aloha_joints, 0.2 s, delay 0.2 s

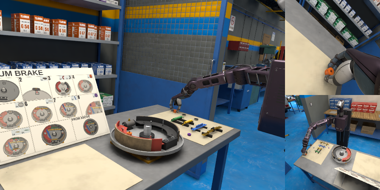R joints 88 40 -114 56 89 -33 24, 667 -295 15, 0 0 -100, 100 1 0, 20, tips 13 23 105, 20 55 105, 5 56 105, -8 33 55, -18 32 50. Torso joints 634. Base. Camera -62 797 378, 66 -72 -22, -72 -69 8
[1.544, 0.694, -1.992, 0.980, 1.545, -0.581, 0.412, 0.25, 0.013, 0.023, 0.105, 0.020, 0.055, 0.105, 0.005, 0.056, 0.105, -0.008, 0.033, 0.055, -0.018, 0.032, 0.050, 0.634, 0.000, 0.000, 0.000]

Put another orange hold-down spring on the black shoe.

[1.541, 0.693, -1.991, 0.976, 1.548, -0.580, 0.408, 0.00, 0.012, 0.025, 0.105, 0.019, 0.053, 0.105, 0.005, 0.048, 0.105, -0.008, 0.033, 0.056, -0.018, 0.033, 0.050, 0.634, 0.000, 0.000, 0.000]
